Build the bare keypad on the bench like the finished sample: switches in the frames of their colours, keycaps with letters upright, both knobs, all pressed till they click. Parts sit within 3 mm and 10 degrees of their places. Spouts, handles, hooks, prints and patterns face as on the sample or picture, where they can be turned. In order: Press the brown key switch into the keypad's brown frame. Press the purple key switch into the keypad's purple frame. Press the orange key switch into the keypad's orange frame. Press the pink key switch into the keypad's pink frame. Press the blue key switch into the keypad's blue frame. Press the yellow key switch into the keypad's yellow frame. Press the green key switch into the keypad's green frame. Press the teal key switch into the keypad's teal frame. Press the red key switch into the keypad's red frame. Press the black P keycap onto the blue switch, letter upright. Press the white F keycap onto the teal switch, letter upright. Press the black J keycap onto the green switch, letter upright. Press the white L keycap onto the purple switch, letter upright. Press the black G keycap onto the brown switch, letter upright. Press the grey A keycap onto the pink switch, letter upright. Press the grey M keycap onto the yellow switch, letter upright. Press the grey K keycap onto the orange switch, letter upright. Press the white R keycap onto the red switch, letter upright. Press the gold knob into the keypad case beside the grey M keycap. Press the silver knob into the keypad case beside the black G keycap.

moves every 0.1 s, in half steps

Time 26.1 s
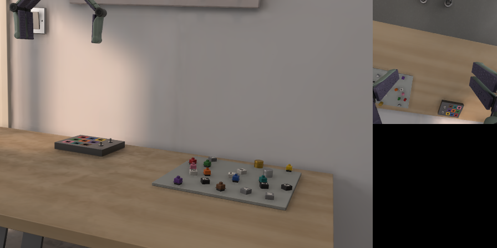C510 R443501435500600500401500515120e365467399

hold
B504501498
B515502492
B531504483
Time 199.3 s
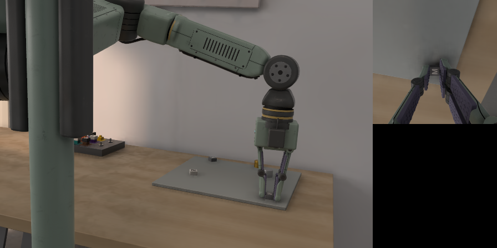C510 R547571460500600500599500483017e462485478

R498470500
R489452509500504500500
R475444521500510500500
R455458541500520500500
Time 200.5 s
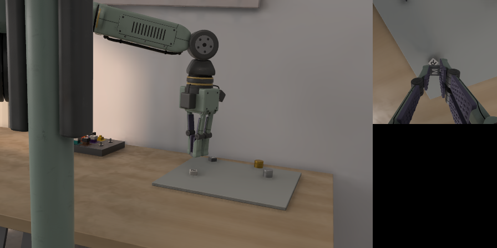C510 R505560497500600499567499426017e420484477

R398502594502548502500
R398502594502548500500
R400500590500548500500
R400500590500548500500
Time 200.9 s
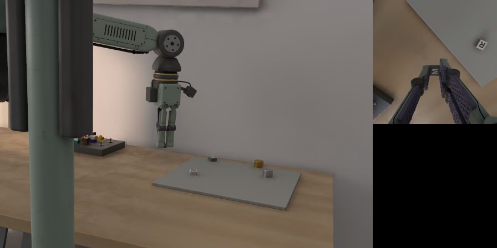C510 R484560517500600499538499408017e407488473

R400500590500546500500
R400500590502546500500
R402500591502548500500
R402500591502548502500
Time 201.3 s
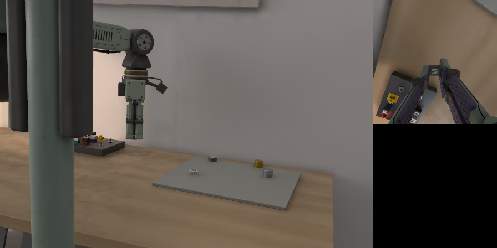C510 R463560536501600499506499400017e400493471

R402500593502548502500
R404502589502546500500
R407504585502544500500
R425510571502536500500
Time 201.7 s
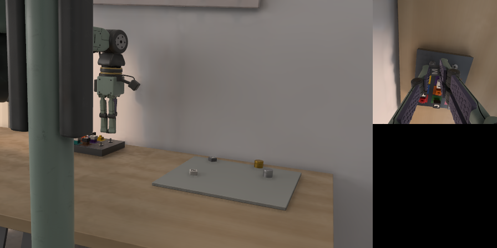C510 R443560553501600499475499403017e402497473

R443514555502528502500
R468516532502518502500
R488512515
R499506506
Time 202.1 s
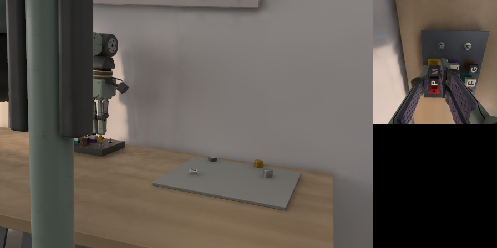C510 R437563559500600499465500406017e406500475

hold
hold
hold
R500502498500502500500
R500504498
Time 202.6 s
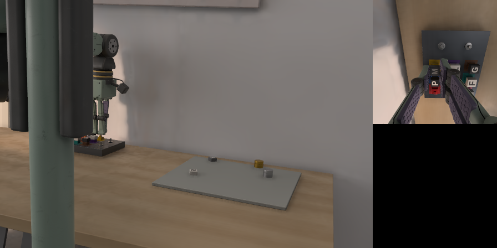C510 R437564559500600500464500407017e406500475

R500508498
R502508500
R500510500
R500510500
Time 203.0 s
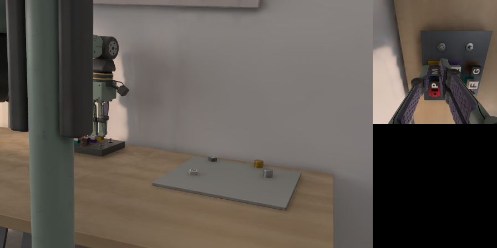C510 R437565559500600500464500407017e406501475

R500508500
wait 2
R500512500
R500518500
R500524500
R500528500
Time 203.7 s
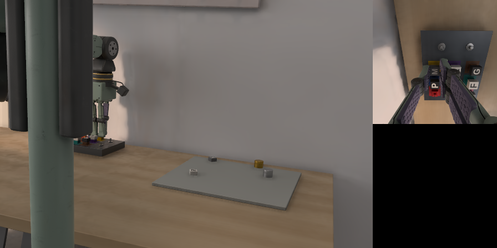C510 R437565559500600500464500407017e406501475

R500528500
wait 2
R500518500
R500510500
R500502500
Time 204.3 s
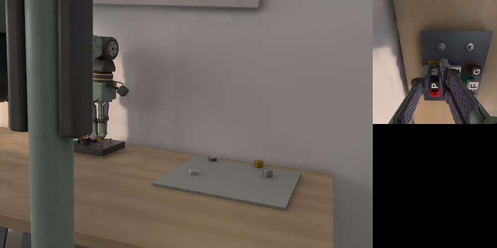C510 R437565559500600500464500407017e406501475

R500498500
R500496500
hold
hold
R500496500500500500510
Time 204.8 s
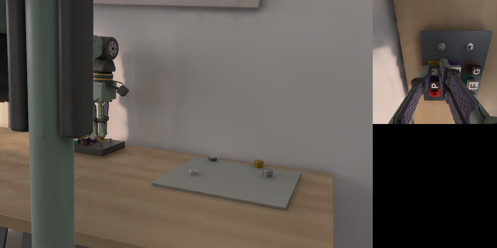C510 R437565559500600500464500407017e406501475

R500496500500500500508
hold
hold
hold
hold
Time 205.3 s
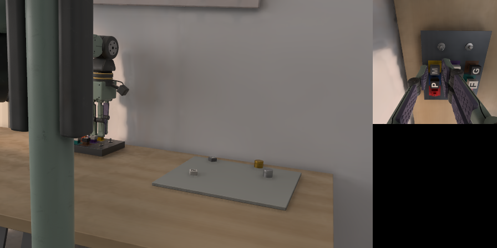C510 R437565559500600500464500407025e406501475

R500488500
R502474500
R513464496500502500500
R530466490500506500500
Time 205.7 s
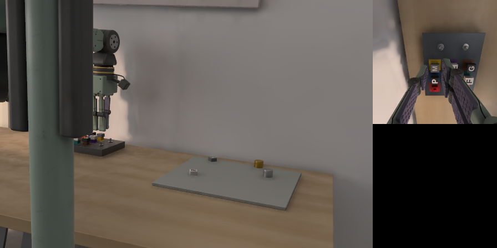C510 R439559559500600500464500407025e406499475

R557480479500514500500
R582494470500520500500
R605500463500526500500
R616500460500528500500
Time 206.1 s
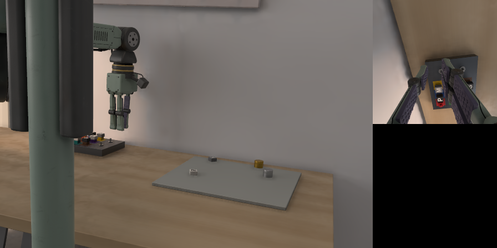C510 R453558553500600500453500412025e408496475

R627500455500530498500
R627500453500530498500
R625500455500530500500
R627500455498530500500
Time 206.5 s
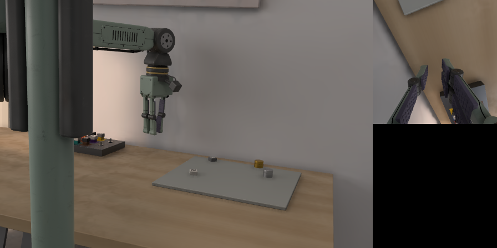C510 R482558543500600501433500426025e417496478

R627502455498530500500
R625502455500530500500
R620502457500530500500
R614506460500528498500
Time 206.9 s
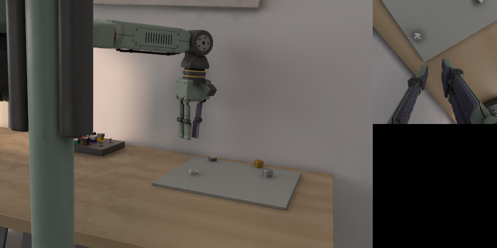C510 R508558534499600500419499442025e432496482

R597522466500524498500
R570534474500516500500
R540536487500510500500
R519528492
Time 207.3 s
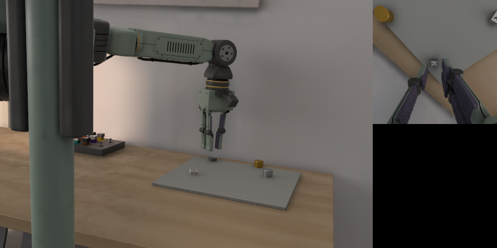C510 R520563529499600500413499451025e443499483

R504516499
hold
hold
hold
R500506500500502500500
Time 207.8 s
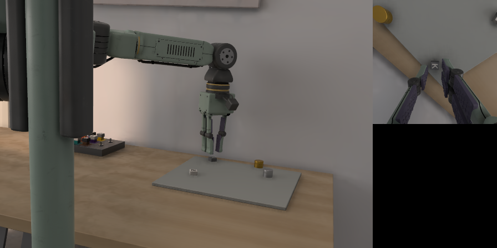C510 R521566529500600500413500451025e443500483

R500514500500504500500
R500522500
R500524500
R500520498
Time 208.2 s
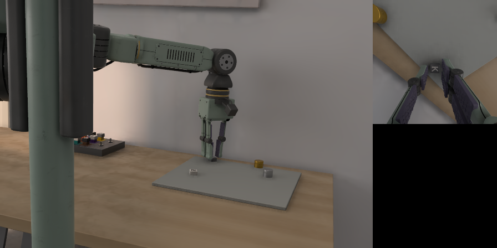C510 R521570529500600500412500453025e444502483

R500514498
R500506500
hold
hold
hold
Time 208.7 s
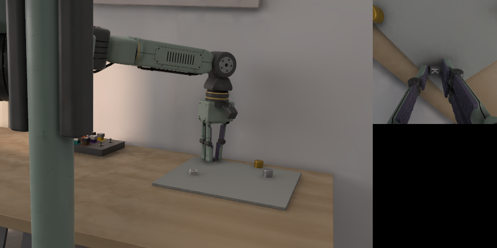C510 R521571529500600500412500453025e443503483

R500500500500500500475
hold
hold
hold
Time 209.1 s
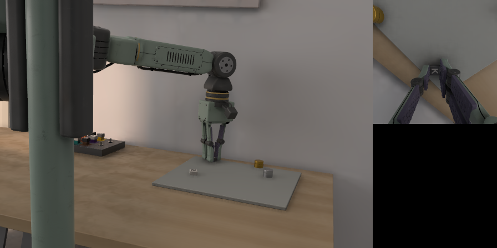C510 R521571529500600500412500453018e444503483

hold
hold
hold
hold
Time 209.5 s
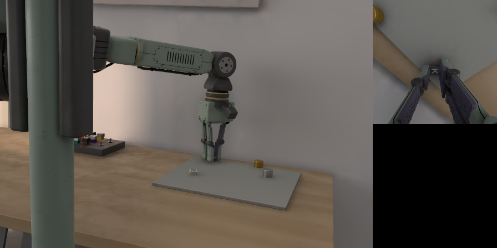C510 R521571529500600500412500453017e443503483

R500486500
R500470500
R492450501500490500500
R478446501500478500500
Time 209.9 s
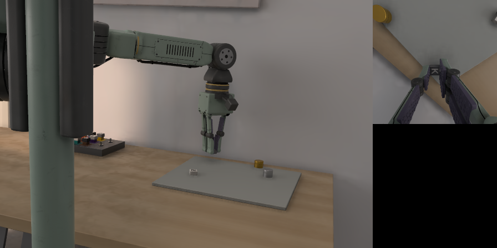C510 R520566529500600500413500451017e443500483

R457458503500454500500
R437478502500432500500
R423494504498414500500
R412498507498404500500
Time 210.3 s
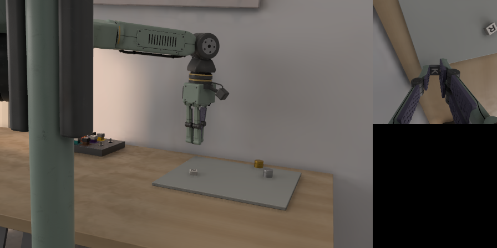C510 R507560530500600500449500414017e432495482

R408500511500398500500
R406500512500396500500
R408500513500396500500
R409502515498394500500
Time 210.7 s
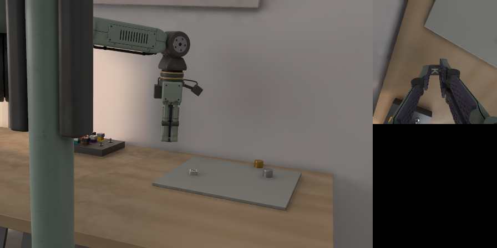C510 R488560532500600500519500402017e417493478

R413502517498396500500
R409500519500396502500
R413498519500400502500
R413500521500396502500
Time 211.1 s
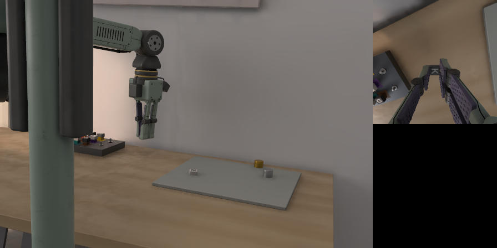C510 R472560536500600500574500433017e407490474

R412500525500394500500
R414500528500398500500
R414500530500396500500
R416500530500396500500
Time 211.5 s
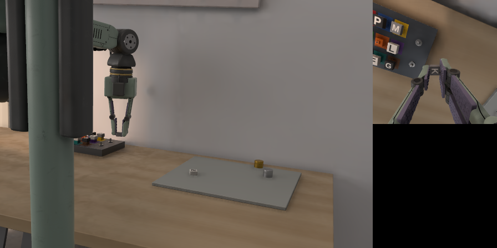C510 R454560541500600500600500500017e400488470

R415500532502394502500
R417500534502398502500
R421500534500400502500
R423504535500404500500
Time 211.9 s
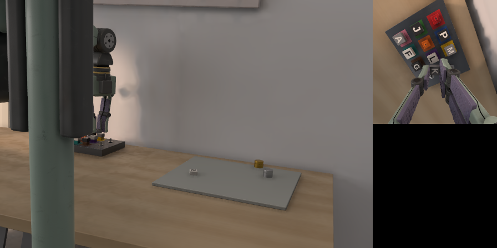C510 R435560549500600499568500574017e397487468

R436510530502420500500
R455514523502442500500
R474516513500464500500
R489512505500484500500
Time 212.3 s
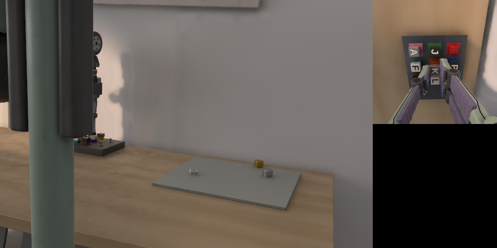C510 R427563553500600500536500593017e397489468

R498508502
R500502500500498500500
hold
R500500500500500500500
hold
R500502500
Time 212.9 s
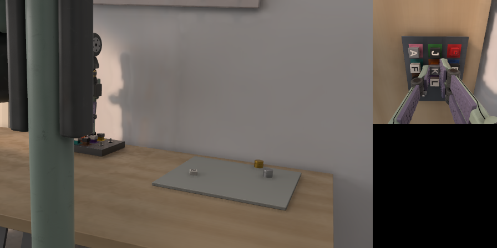C510 R426563553500600500535500594017e397490468

R500504500
R500508500
R500510500
R500512500
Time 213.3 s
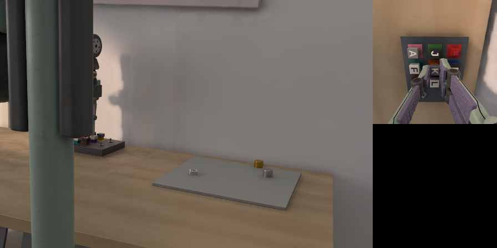C510 R427564553500600500535500594017e397490468

R500514500
R500508500
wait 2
R500514500
R500518500
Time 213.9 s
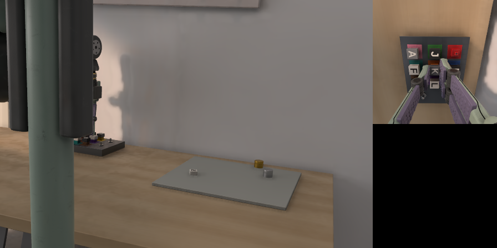C510 R426565553500600500535500594017e397490469

R500524500
R500530500
hold
R500530500
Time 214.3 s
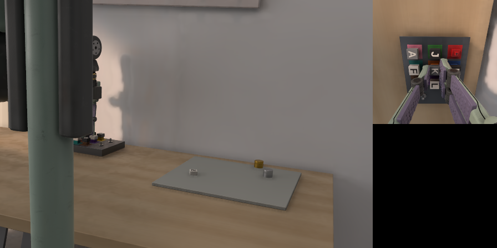C510 R426565553500600501535499594017e397491469

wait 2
R500518500
R500510500
R500502500
R500498500
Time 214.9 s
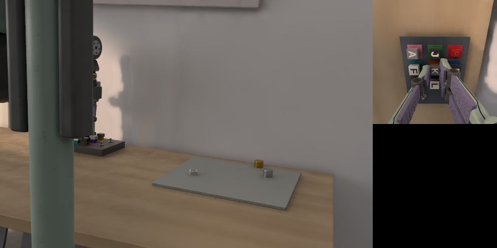C510 R426565553500600500536500593017e397491469

R500496500
hold
hold
R500496500500500500510
R500496500500500500508
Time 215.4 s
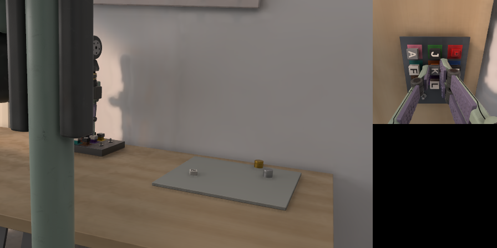C510 R426565553500600500536500593020e397490469

hold
hold
hold
hold
R500488500
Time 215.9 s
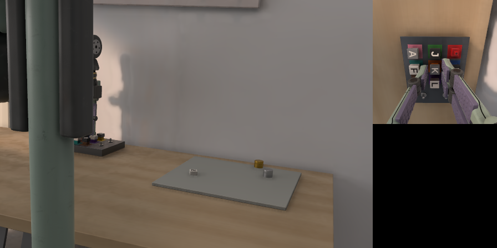C510 R426565553500600500536500593025e397490469

R502474498
R511464493500504500500
R524468483500510500500e495484493
R546480467500520500500e489486491
